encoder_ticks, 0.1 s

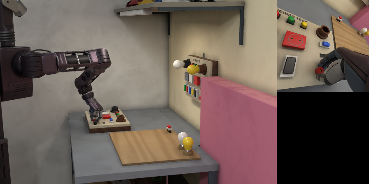R joints 93 17 -122 98 76 -80 154, 471 -51 53, -7 21 -98, 35 -91 -22, 11, tips 10 26 104, 20 50 105, 5 50 105, -8 36 47, -18 35 43. Torso joints 710. Base. Camera -832 -1565 564, 72 67 -18, 68 -74 -2
3104,2245,665,3162,2912,1137,3803,11,10,26,104,20,50,105,5,50,105,-8,36,47,-18,35,43,710,0,0,2048

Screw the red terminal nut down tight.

3096,2229,668,3122,2967,1123,3882,0,21,46,97,18,42,102,5,39,100,-8,35,47,-18,35,42,712,0,0,2048
